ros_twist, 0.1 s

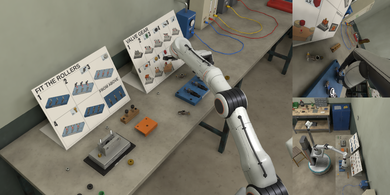R 666 -452 44, -39 -18 -90, 30 -95 6, 6, tips 20 47 177, 22 84 179, 9 63 96, -14 58 86, -30 57 78. Base. Camera -51 740 1099, 51 -54 -67, -72 -69 0

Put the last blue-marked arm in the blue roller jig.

twist: {linear: {x: 0.000, y: 0.000, z: 0.000}, angular: {x: 0.00, y: 0.00, z: 0.00}}
gripper: {position: 0.009}
thumb: {thumb_x: -0.001, thumb_y: -0.015, thumb_z: 0.000}
index: {index_x: 0.001, index_y: 0.013, index_z: -0.001}
middle: {middle_x: 0.000, middle_y: 0.000, middle_z: 0.000}
ring: {ring_x: 0.000, ring_y: 0.000, ring_z: 0.000}
little: {little_x: 0.000, little_y: 0.000, little_z: 0.000}
cmd_vel: {linear: {x: 0.000, y: 0.000}, angular: {z: 0.00}}
